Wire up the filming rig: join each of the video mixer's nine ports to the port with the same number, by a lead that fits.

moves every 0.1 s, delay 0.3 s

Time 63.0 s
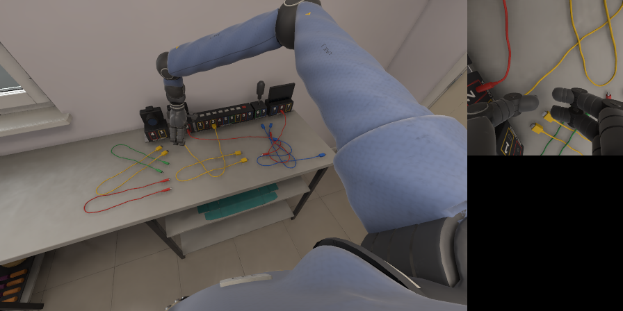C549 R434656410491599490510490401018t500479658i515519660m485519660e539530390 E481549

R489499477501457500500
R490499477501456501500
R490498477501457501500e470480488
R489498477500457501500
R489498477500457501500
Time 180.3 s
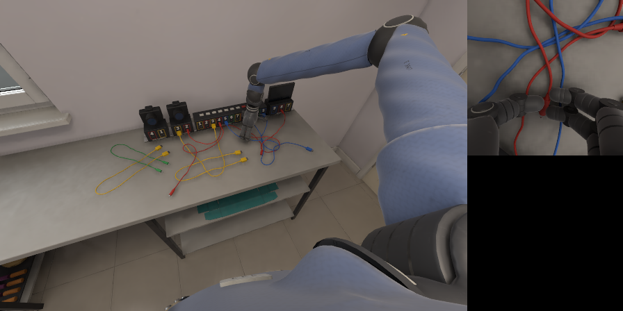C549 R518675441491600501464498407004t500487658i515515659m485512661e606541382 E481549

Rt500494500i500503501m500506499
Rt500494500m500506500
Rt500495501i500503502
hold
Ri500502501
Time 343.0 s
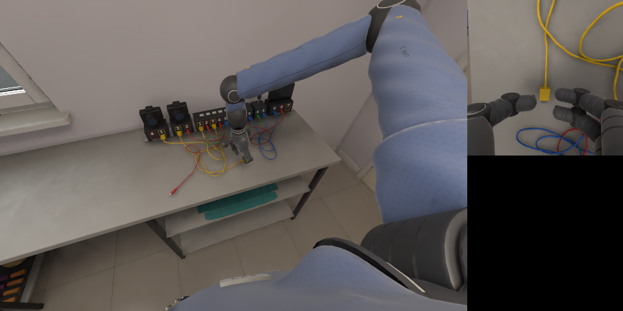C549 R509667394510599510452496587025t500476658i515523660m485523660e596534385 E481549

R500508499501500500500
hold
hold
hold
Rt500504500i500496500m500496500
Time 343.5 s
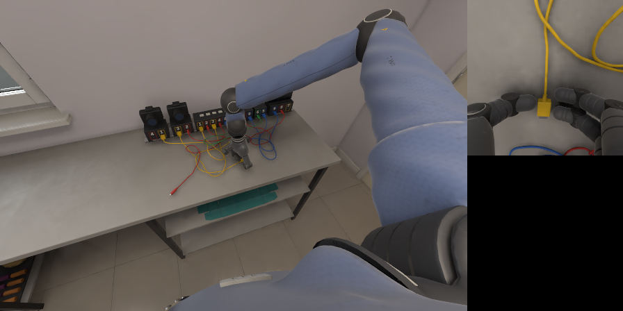C549 R509676394510599510451496587024t500476658i515523660m485523660e594539386 E481549

Ri500495500m500495500
Rt500504500m500495500
Rt500499500i500496500m500499500
Ri500496501
Ri500496501
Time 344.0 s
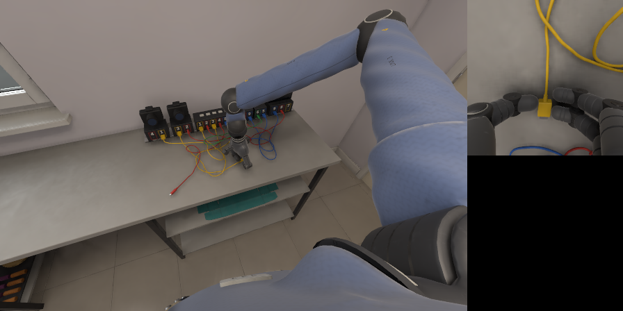C549 R509676394510599510451496587017t500479659i515519659m485519660e594539386 E481549

Ri500496501
Ri500495500
Ri500495500
Ri500495500
Ri500495500
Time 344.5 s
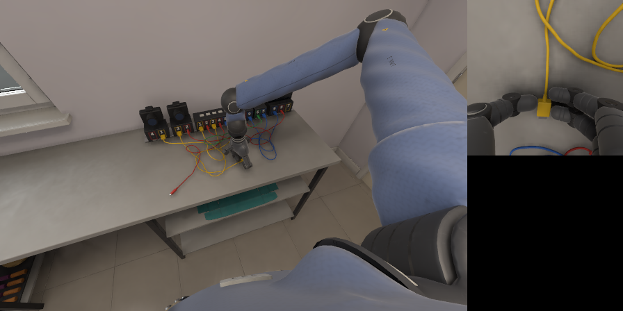C549 R509676394510599510451496587016t500478659i515513660m485519660e594539386 E481549

Ri500495500
Ri500495500
Ri500495500
Rt500503500i500499500m500499500
Rt500506498i500498499m500497499
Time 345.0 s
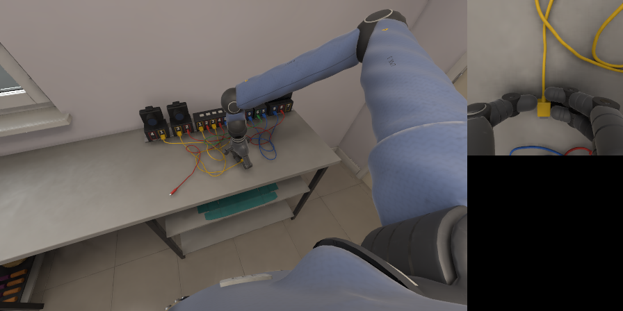C549 R509676394510599510451496587014t500477659i515507660m485519660e594539386 E481549

Rt500509497i500496498m500494498
Rt500510496i500495497m500493497
R499499499i500494497
R499496499m500493497
R500492499
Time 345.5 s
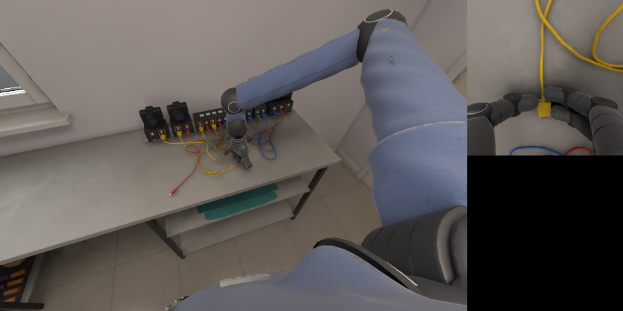C549 R509676394510599510451496587011t500479659i515506660m485519660e594539386 E481549

R502481501500498500500t500506497i500495497m500494498
R506470505500495500500
R513461510501490500500t500507497e522478489
R520460515501486500500e530477485
R529470523501483500500i500494497m500494498e540485481
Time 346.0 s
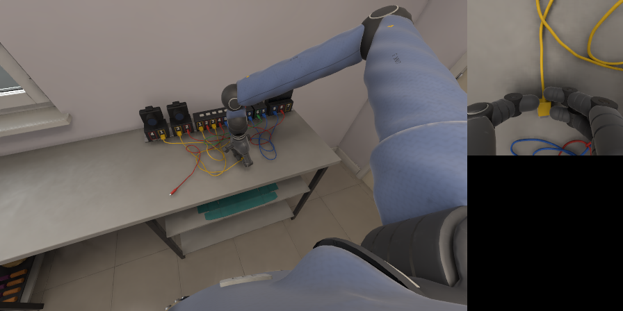C549 R511667396509599511446496584010t500480659i515507661m485518660e598535384 E481549

R536486529501483500500t500508496m500494497e543497480
R541496533502483500500t500509496i500493496m500493497e544504479
R540499534502483501500i500492496m500493497e542505478
R540500533501483501500e539505478
R540499532501483501500t500509495m500493497
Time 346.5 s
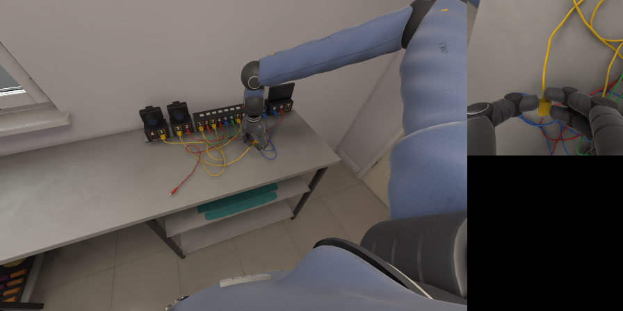C549 R526657409505599515425494566010t500480659i515507661m485517660e618529375 E481549

R540498532502483501500
R541499533502483501500e535521478
R541499533502483501500e530521480
R541500533502483501500e526514481
R540499534502483501500e519508485
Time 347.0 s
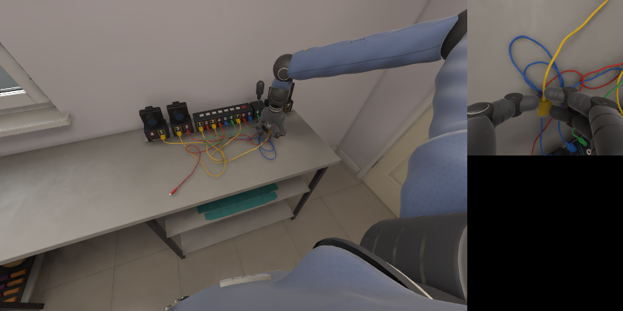C549 R548657428498598518408491539010t500480660i515507661m485517660e637533363 E481549

R539499533502483501500e513505489
R540499533501483501500e512504490
R541499533501483501500e507504494
R541498534501483502500e503504498
R540499534501483501500e498502502
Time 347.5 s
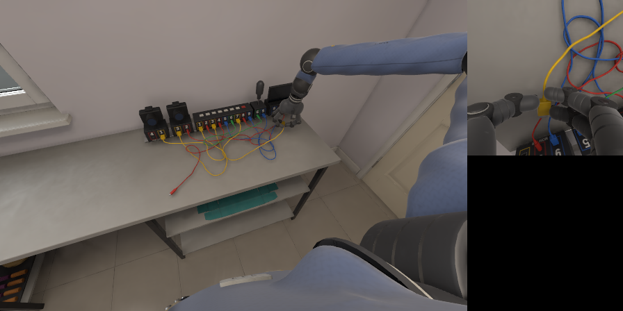C549 R570658446490598517401488508010t500480660i515507661m485517660e647537355 E481549

R535500535502484501500e492506508
R528502537501485501500e484514516
R514505537501487501500e474513524
R500508535501490500500
R492509531501495500500
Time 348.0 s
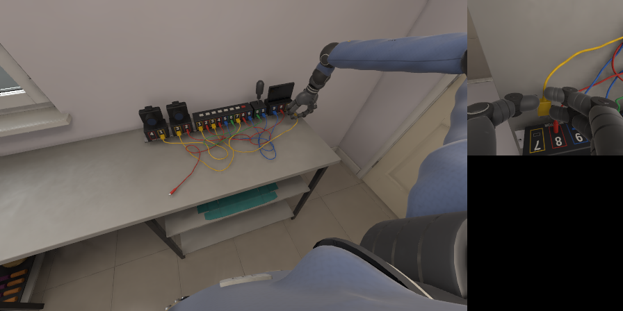C549 R590658466481597514404485478010t500480660i515507661m485517660e645539357 E481549

R490509527
R492507518501500499500
R494505509
R497502502
hold
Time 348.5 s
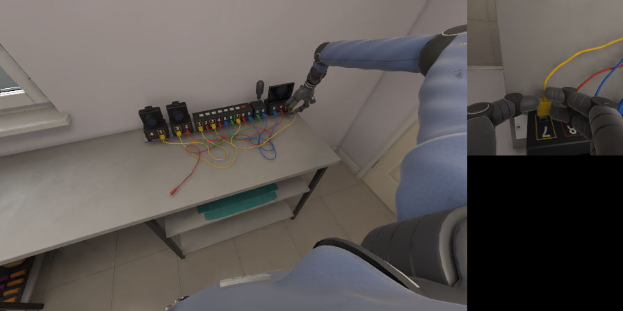C549 R588664482479597512406484469010t500480660i515507661m485517660e630543369 E481549

R500497499501500500500
hold
hold
R498500500500500503500
R497501501500501506500
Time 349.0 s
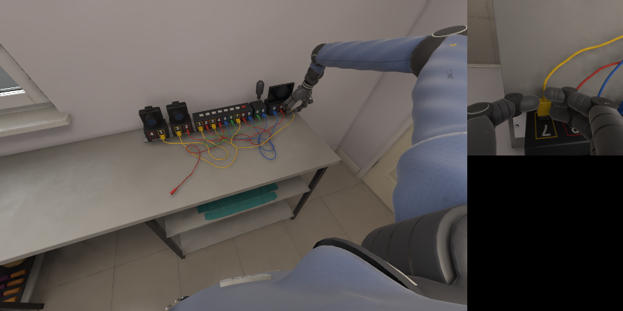C549 R587665483480597513406485468010t500480660i515507661m485517660e629544369 E481549

R497501502
R497501503
R497501501
R498500500
R499499501
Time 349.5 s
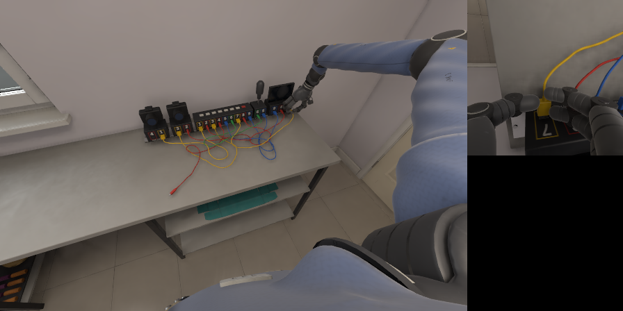C549 R586666485475596513407480469009t500480659i515507661m485517660e629546370 E481549

R499498502
R499498502
hold
hold
Rt500511494i500489494m500491496
